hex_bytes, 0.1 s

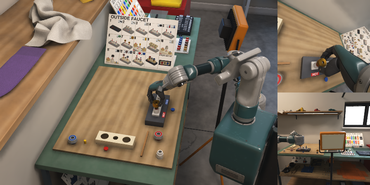R 82 1037 1292, 1 100 1, -74 0 67, 27, tips 15 25 124, 24 67 125, 6 67 125, -10 43 56, -22 42 51. Base. Camera 1152, 0 60 80, 100 0 0

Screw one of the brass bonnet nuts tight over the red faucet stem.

7FD80281A800800800DEB800800800800800800800800800800800800800800800800800800
